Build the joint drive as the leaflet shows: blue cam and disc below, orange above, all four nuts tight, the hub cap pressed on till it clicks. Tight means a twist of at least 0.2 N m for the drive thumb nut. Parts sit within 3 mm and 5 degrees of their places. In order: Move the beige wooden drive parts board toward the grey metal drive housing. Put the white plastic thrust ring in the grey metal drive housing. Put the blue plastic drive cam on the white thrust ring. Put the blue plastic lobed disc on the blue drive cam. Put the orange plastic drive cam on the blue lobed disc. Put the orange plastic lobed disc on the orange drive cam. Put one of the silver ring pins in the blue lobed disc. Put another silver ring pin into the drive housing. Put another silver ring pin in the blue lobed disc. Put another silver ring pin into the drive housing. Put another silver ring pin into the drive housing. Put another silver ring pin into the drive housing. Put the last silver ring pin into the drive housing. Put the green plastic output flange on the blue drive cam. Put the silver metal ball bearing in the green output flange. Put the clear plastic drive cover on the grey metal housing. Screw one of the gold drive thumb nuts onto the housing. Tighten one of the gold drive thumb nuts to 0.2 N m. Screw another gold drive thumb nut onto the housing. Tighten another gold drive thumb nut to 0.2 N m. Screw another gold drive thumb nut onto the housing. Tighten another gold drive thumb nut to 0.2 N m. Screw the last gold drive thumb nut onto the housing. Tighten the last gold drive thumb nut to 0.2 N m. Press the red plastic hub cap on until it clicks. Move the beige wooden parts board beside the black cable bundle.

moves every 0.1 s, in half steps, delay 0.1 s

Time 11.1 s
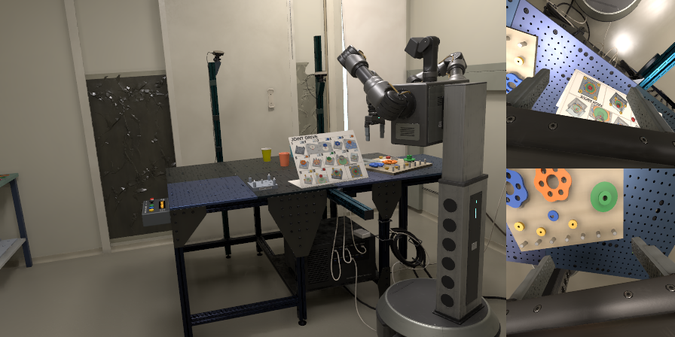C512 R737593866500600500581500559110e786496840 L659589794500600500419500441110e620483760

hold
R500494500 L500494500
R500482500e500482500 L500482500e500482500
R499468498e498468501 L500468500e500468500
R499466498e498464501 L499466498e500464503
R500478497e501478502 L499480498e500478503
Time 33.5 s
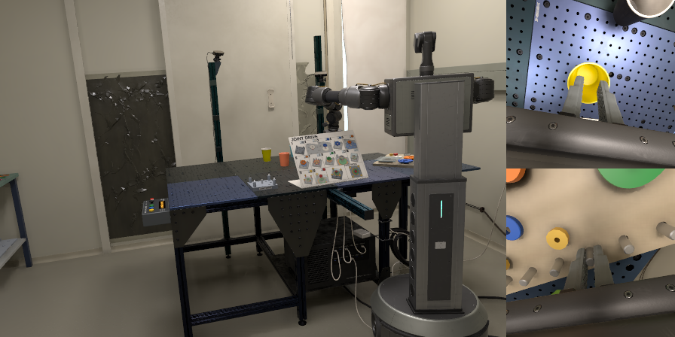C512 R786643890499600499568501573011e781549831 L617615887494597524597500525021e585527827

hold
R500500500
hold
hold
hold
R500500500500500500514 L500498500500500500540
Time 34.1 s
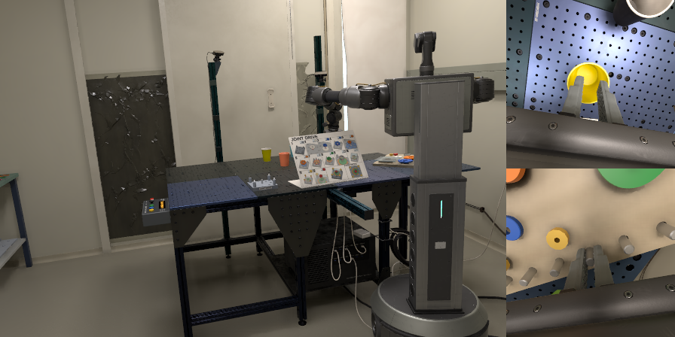C512 R786643890500600499568501573011e781549831 L617615887494597524597500525021e585527827

R500500500500500500510 L500498500500500500540
L500500500500500500540
L500500500500500500540
L502500499500500500540
L502500499500500500540
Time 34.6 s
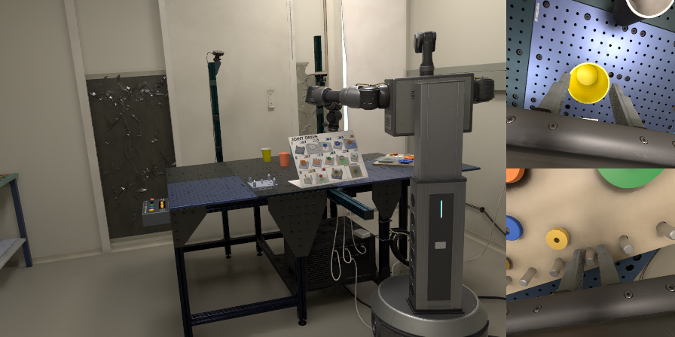C512 R786643890500600499568501573021e781549830 L617615887494597524597500525064e585527827

L500500500500500500532
hold
hold
hold
R502494499 L502502499
R504480502503500498500 L502514496
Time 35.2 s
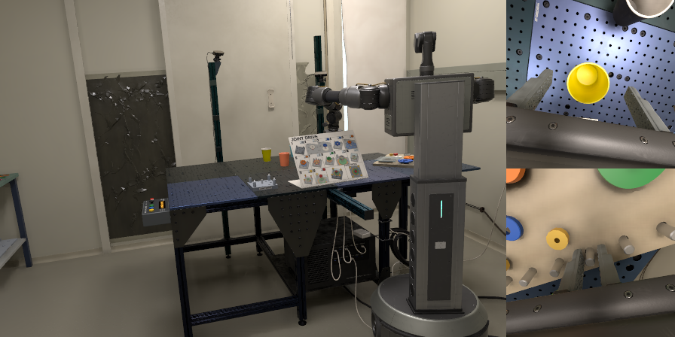C512 R786643890500600499568501573021e781549830 L617615887494597524597500525103e585527827

R506456501 L502530496501500502500
R501426494 L502552496
R495404486 L502566496
R489410471500500500500 L502564496
R484430460500500500500 L500552497
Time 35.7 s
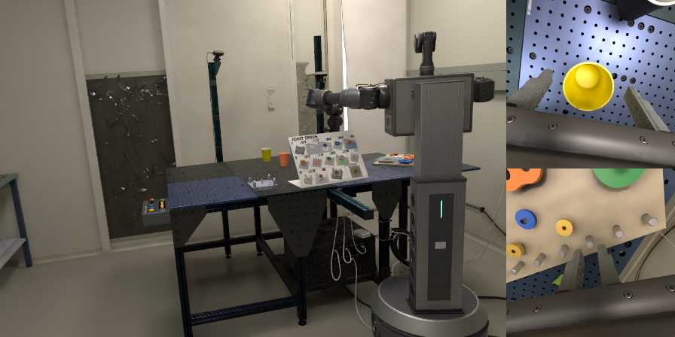C512 R786629889501600501568499573021e791535830 L618625886493597524597500525103e586533828

R487454465 L500534500
R491474477 L500520500
R495490489 L500510500
hold
hold
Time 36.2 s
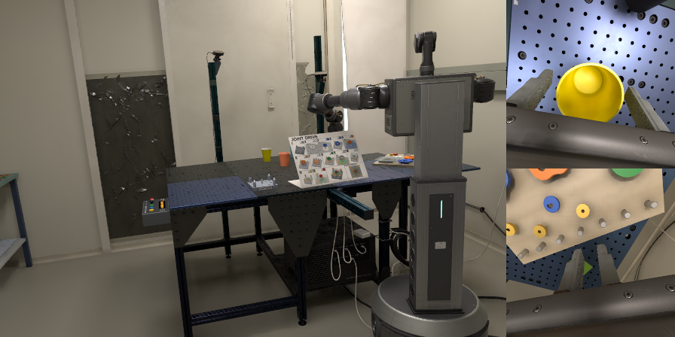C512 R783617882501600501568498573021e801525827 L618634886494597524597500525103e587538828

R500500497
hold
L500500500500500500497
L500500500
hold
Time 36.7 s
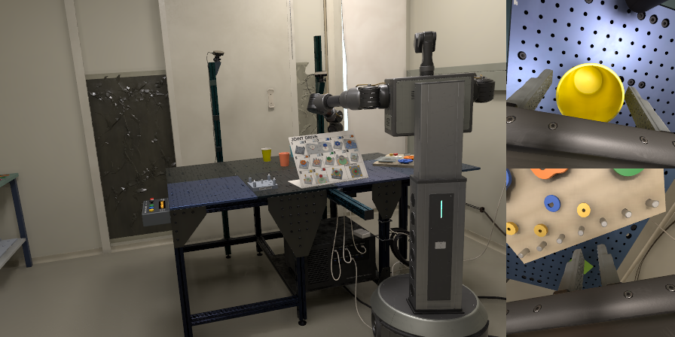C512 R783617882501600501568499573021e801525827 L618634886494597524597500525103e587538828

L500500500500500500497
hold
L500498500500500500497
hold
L500500500500500500497
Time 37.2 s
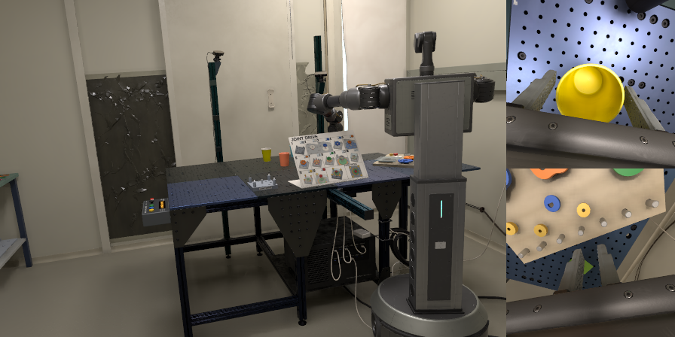C512 R783617882501600501568499573021e801525827 L618634886494597524597500525094e587538828

hold
L502500499500500500497
hold
L500498500500500500497
hold
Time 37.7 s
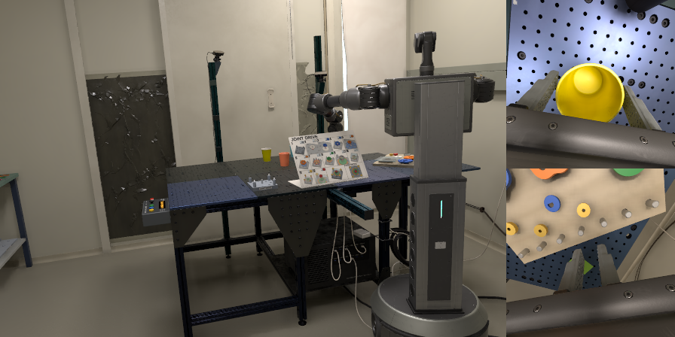C512 R783617882501600501568499573021e801525827 L618634886494597524597500525088e588538828

L500500500500500500497
hold
L500500500500500500497
hold
L499500498500500500497
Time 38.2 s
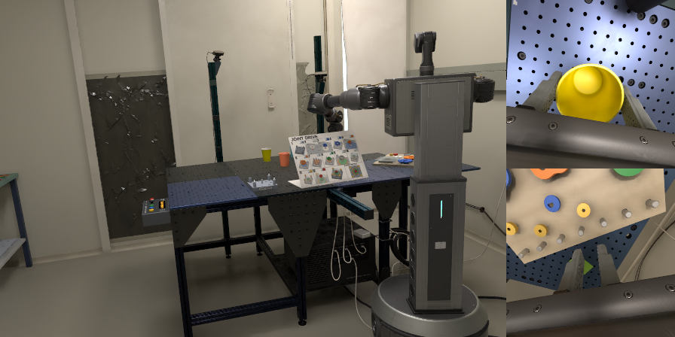C512 R783617882501600501568499573021e801525827 L618634886494597524597500525079e588538828

hold
L500500500500500500497
hold
L500500500502500499497
hold
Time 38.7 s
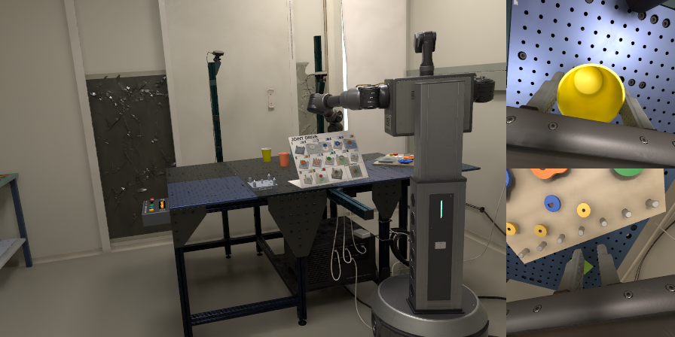C512 R783617882501600501568499573021e801525827 L618634886494597524597500525074e587538828

hold
hold
L500496500
L501490502
L494486509
L483482522
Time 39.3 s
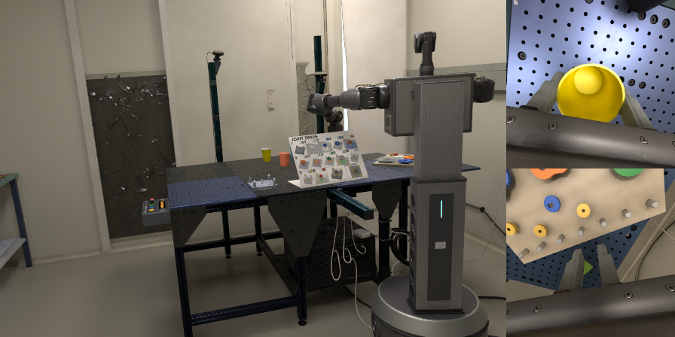C512 R783618882501600501568499573021e801525827 L618634886494597524597500525074e587538828

L468482538
L453488551
R497500502 L438494558
R492500503 L432502556
L443504555500500497497
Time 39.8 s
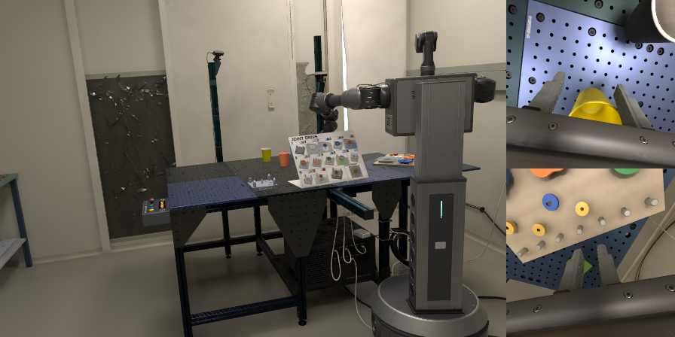C512 R783618882501600501568499573021e802525827 L609632897493597524597500525071e590537830

L452500554
R508500497 L475496540500500500497
L492496520500500500497
L499498506
L497500500501500502497
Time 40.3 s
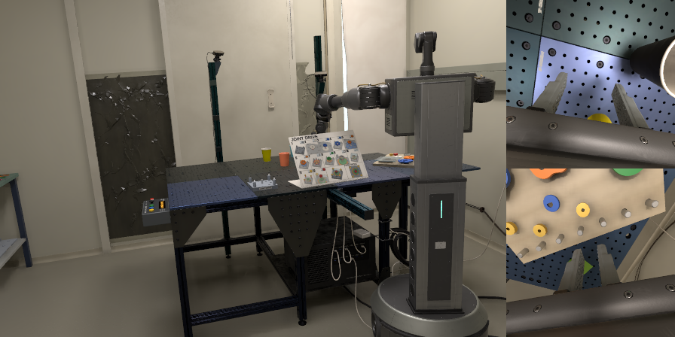C512 R783618882501600501568499573021e801525827 L601632907494597524597499525065e598540834

hold
L499500498500500500497
hold
L500498500500500500497
hold
